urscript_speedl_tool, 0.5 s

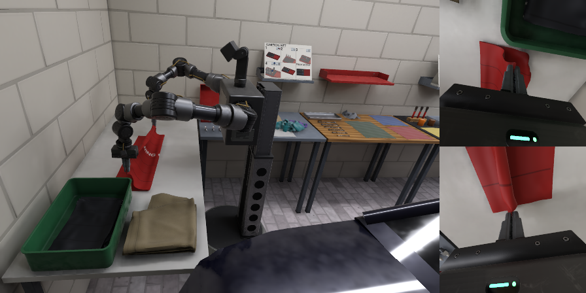R -402 722 1651, 0 100 0, -100 0 -6, 2. L -397 706 1052, 0 100 0, -100 0 -5, 2. Base. Camera 1626, 3 46 89, 100 -7 0

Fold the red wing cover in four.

speedl(in_tool([0.000, 0.068, 0.064, 0.01, 0.00, 0.02]), a=5) # right
rq_move(255) # right
speedl(in_tool([0.001, 0.085, 0.079, -0.01, 0.00, 0.02]), a=5) # left
rq_move(255) # left
set_base([0.000, 0.000, 0.000])
